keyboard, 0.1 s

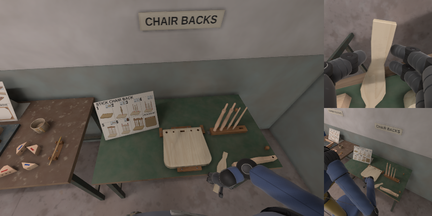R 343 989 254, 14 97 18, -91 6 41, 40, tips 0 -32 177, 15 30 178, -15 31 178. Base. Camera 999, 0 75 66, 100 0 0

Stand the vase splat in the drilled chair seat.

> k1 j1 x1
